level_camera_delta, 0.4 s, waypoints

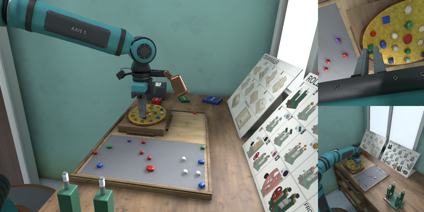R -56 302 737, 0 100 0, 17 0 98, 11. Camera 389, 1 35 94, 100 -1 0

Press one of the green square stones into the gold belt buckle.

R500515500500500500489
